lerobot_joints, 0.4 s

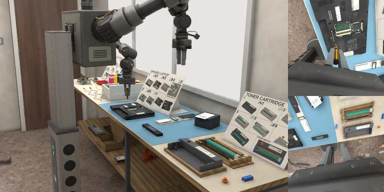R joints 128 40 -124 123 -69 20 -12, 448 -291 1242, 0 0 -100, -1 -100 0, 30. L joints 76 42 -109 113 -67 -21 41, 410 279 956, 1 0 -100, 88 -47 1, 14. Torso joints 931. Base. Camera -498 -1609 1457, 47 85 -24, 88 -48 0
{"right_j1.pos": 128.2, "right_j2.pos": 40.1, "right_j3.pos": -123.6, "right_j4.pos": 122.9, "right_j5.pos": -68.6, "right_j6.pos": 19.9, "right_j7.pos": -11.7, "right_grip.pos": 27, "left_j1.pos": 75.7, "left_j2.pos": 41.7, "left_j3.pos": -109.1, "left_j4.pos": 113.0, "left_j5.pos": -67.1, "left_j6.pos": -21.2, "left_j7.pos": 41.0, "left_grip.pos": 12, "t1.pos": 930.9, "forward.pos": 0.0, "left.pos": 0.0, "turn_left.pos": 0.0}

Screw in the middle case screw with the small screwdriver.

{"right_j1.pos": 128.1, "right_j2.pos": 40.0, "right_j3.pos": -123.6, "right_j4.pos": 122.8, "right_j5.pos": -68.6, "right_j6.pos": 19.8, "right_j7.pos": -11.7, "right_grip.pos": 27, "left_j1.pos": 78.3, "left_j2.pos": 40.9, "left_j3.pos": -114.0, "left_j4.pos": 113.0, "left_j5.pos": -63.7, "left_j6.pos": -20.1, "left_j7.pos": -14.4, "left_grip.pos": 0, "t1.pos": 931.5, "forward.pos": 0.0, "left.pos": 0.0, "turn_left.pos": 0.0}
